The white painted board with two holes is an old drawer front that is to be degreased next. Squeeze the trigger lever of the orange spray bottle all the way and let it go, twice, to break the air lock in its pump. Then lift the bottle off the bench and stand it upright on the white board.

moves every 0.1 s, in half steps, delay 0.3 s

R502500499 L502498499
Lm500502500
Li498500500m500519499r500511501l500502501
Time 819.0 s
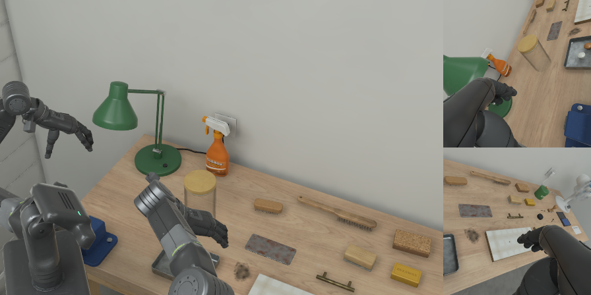C539 R493778495500600500594500534096t515488623i521606624m504606625r487607622l472604602e498723412 L398770571500600500406500466096t515512623i521394624m504394625r487393622l472396602e330780544

Li496500500m500544485r500542494l502524507
Li495500500m501555462r502563467l506554496
Lm502541456r503551448l507561468
Li498500500m502517469r502523457l505538455
Ll501511465
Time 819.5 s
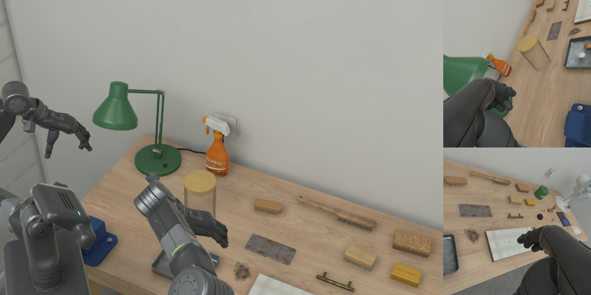C539 R493778495500600500594500534096t515488623i521606624m504606625r487607622l472604602e498723412 L398770571500600500406500466080t515512623i517394624m504439609r488437613l474423609e330780544

Lm500501494l500500486
Lm500500496r500500498l501500497
R508498486 L512484495502498494500r500500498l501500498
R514498467 L522464488503496484500r500500498
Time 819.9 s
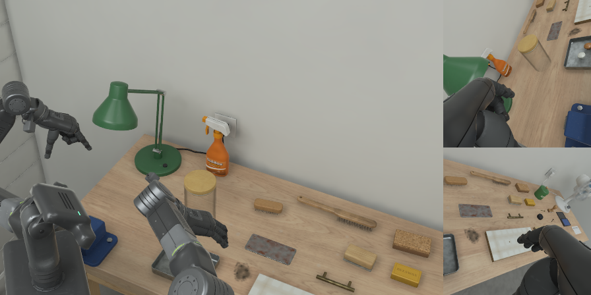C539 R493778495500600500594500534096t515488623i521606624m504606625r487607622l472604602e498723412 L398770571500600500406500466072t515512623i515395624m506456578r490460570l478462563e330780544

R524498441 L539440483503492470500r500500498l500500498
R531500419 L556424481504486459500r500500498
R531500419 L569418486504482453500l500500499
R526500437 L575422494502480452500l500499499
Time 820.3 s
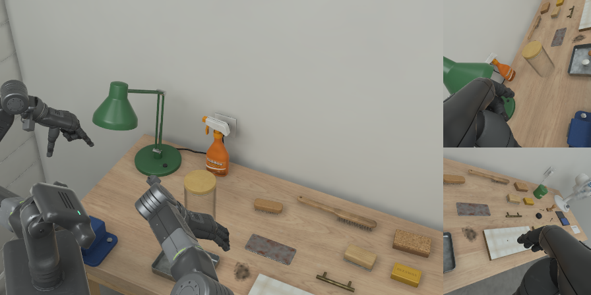C539 R494778491500600500594500534096t515488623i521606624m504606625r487607622l472604602e499723409 L401766570508600501407508464072t515512623i515395624m506456575r490461569l479462562e330779545

R515500465 L579432503500476452500r500499499
L584442513499474454500
R502500499 L590450521499470454500
L593456524499468456500e518478522
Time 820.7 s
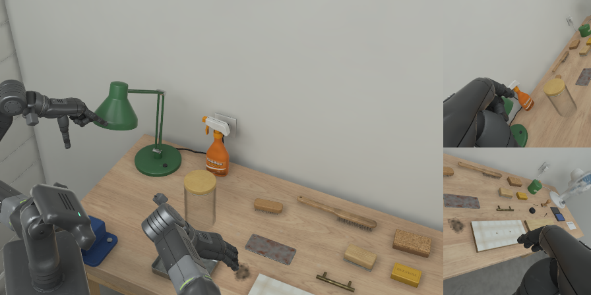C539 R499778477500600501594500534096t515488623i521606624m504606625r487607622l472604602e502725394 L415749568538592506419536454072t515512623i515394624m506456575r490461567l479461560e333778549

L598464528498466458500
L603470533500464460500
L605478538501462463500e555454552
L606482543501462463500e584468576
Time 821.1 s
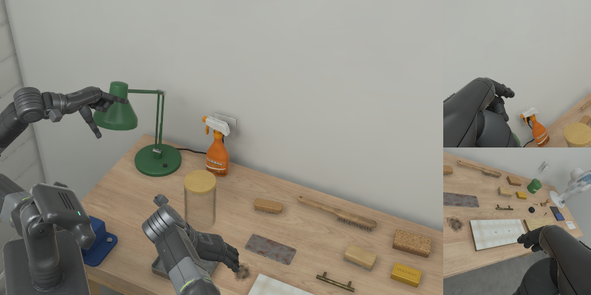C539 R499778476500600500594500534096t515488623i521606624m504606625r487607622l472604602e502726393 L434739573562577516445557439072t515512623i515394624m506456575r490460566l479461560e336774552

L603488546502464465500
L593494543503466470500
L582496540502468473500
L567498533500472479500
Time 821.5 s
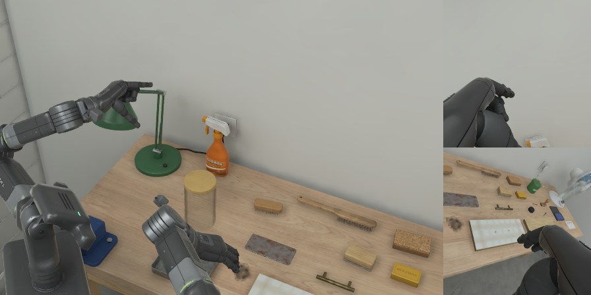C539 R500778476500600500594500534096t515488623i521606624m504606625r487607622l472604602e502726392 L455734582573559533478567429072t515512623i515394624m506456575r490460566l479461560e347765563

L554502527500478485500
L533502516500486492500
L513500504501492496500
hold
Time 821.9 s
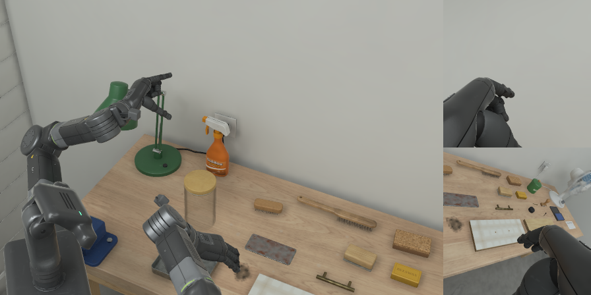C539 R500779477500600500594500534096t515488623i521606624m504606625r487607622l472604602e502726392 L471733591574546549506568427072t515512623i515394624m506456575r490460566l479461560e384776582

hold
L499498498
hold
hold
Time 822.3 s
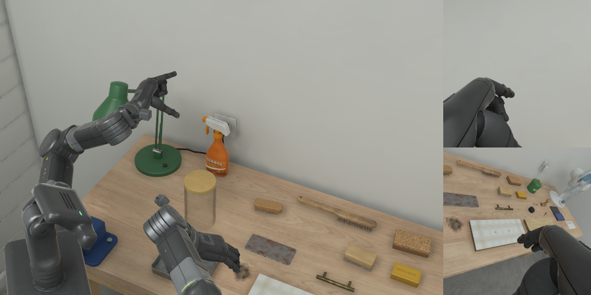C539 R500778476500600500594500534096t515488623i521606624m504606625r487607622l472604602e502726392 L473734592573545552510569428072t515512623i515394624m506456575r490460566l479461560e388778583

R503498497
hold
hold
hold
L514514496506492494500
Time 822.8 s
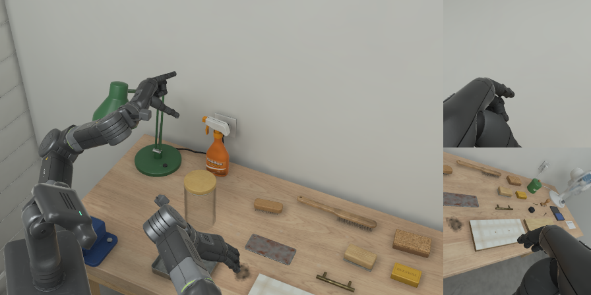C539 R500778476500600500594500534096t515488623i521606624m504606625r487607622l472604602e502726392 L473734592573545552509569428072t515512623i515394624m506456575r490460566l479461560e388778583

L528534492512484487500
L550554494515474477500
L568562504513466471500
L582560521504462468500e626572486
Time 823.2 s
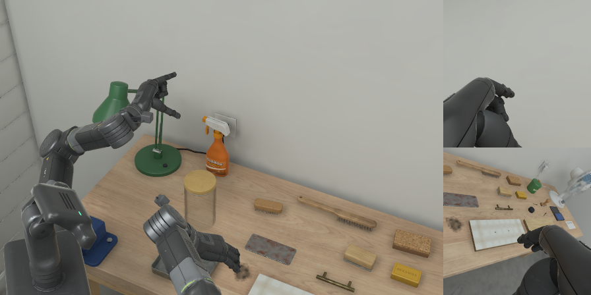C539 R500778476500600500594500534096t515488623i521606624m504606625r487607622l472604602e502726392 L474736592572541556514570430072t515512623i515394624m506456575r490460566l479461560e389779583

L586550539493462467500e627560474
L581536556481464467500e621540468
L568524567469470470500
L553518573460476473500
